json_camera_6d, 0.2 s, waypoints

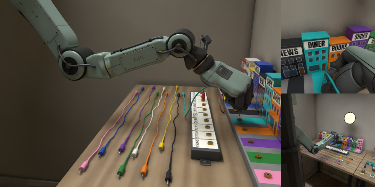R 297 34 785, 37 71 60, 71 19 -68, 0, tips 19 44 148, 21 69 151, 8 54 77, -14 52 68. Base. Camera 330, -1 -96 -28
{"arm": {"position": [0.297, 0.034, 0.785], "rotation": [0.598, -0.676, 0.430, 0.709, 0.195, -0.678], "gripper": 0.000, "thumb": [0.019, 0.044, 0.148], "index": [0.021, 0.069, 0.151], "middle": [0.008, 0.054, 0.077], "ring": [-0.014, 0.052, 0.068]}, "base": [0.000, 0.000, 0.000]}

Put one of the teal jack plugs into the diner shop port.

{"arm": {"position": [0.299, 0.041, 0.790], "rotation": [0.598, -0.676, 0.430, 0.707, 0.194, -0.680], "gripper": 0.000, "thumb": [0.020, 0.051, 0.146], "index": [0.022, 0.061, 0.148], "middle": [0.008, 0.052, 0.078], "ring": [-0.014, 0.052, 0.068]}, "base": [0.000, 0.000, 0.000]}
